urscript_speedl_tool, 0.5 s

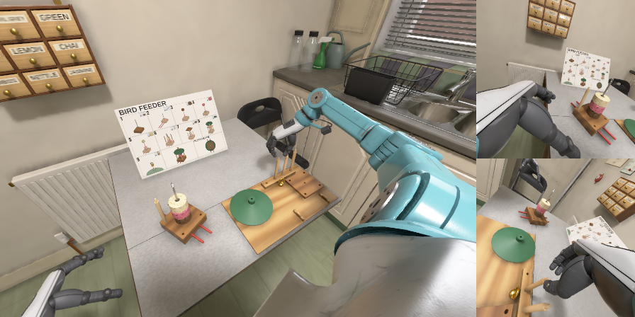R 156 456 563, -1 100 0, -100 -1 0, 22, tips 15 28 124, 21 66 125, 4 65 125. L -294 474 165, 58 57 58, 71 0 -71, 96, tips 15 12 123, 21 -106 124, 4 -106 125. Base. Head -45 41. Camera 1369, 0 65 76, 100 0 0

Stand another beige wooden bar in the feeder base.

speedl(in_tool([0.000, -0.001, 0.007, -0.01, 0.00, 0.00]), a=5) # right
rq_move(196) # right
set_thumb([0.000, 0.000, 0.000]) # right
set_index([0.000, 0.000, 0.000]) # right
set_middle([0.000, 0.000, 0.000]) # right
speedl(in_tool([0.000, 0.000, 0.000, 0.00, 0.00, 0.00]), a=5) # left
rq_move(0) # left
set_thumb([0.000, 0.000, 0.000]) # left
set_index([0.000, 0.000, 0.000]) # left
set_middle([0.000, 0.000, 0.000]) # left
set_base([0.000, 0.000, 0.000])
set_head([0.00, 0.00])
